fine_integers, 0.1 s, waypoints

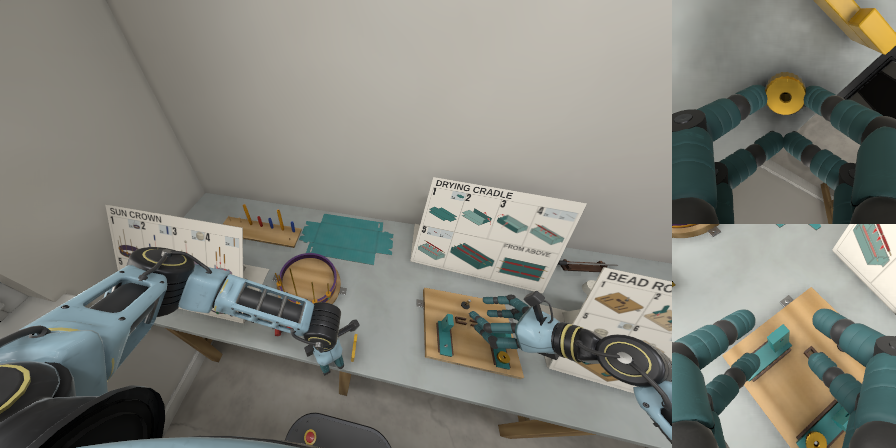R 419 -271 182, 48 57 -67, 76 -65 0, 38, tips 18 -27 131, 19 27 131, -19 27 131, -19 -27 131. L 303 80 16, 0 0 -100, -77 -63 0, 22, tips 18 20 130, 19 -18 130, -19 -7 127, -19 7 127. Base. Camera 130 15 732, 66 14 -74, 21 -98 0
41898,-27132,18186,-23504,-10899,-10492,3833,1836,-2716,13071,1857,2737,13067,-1857,2685,13109,-1857,-2681,13093,30328,7975,1590,-28358,13419,-6,2161,1839,1982,13027,1857,-1800,13049,-1857,-742,12684,-1857,678,12668,0,0,0

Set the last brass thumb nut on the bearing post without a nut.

41963,-27125,18167,-23508,-10901,-10490,3823,1861,-2765,13068,1857,2720,13066,-1857,2653,13098,-1857,-2646,13071,30391,8002,1755,-28386,13410,-54,571,1840,1248,12801,1857,-697,12651,-1857,-809,12664,-1857,736,12635,-15,21,5
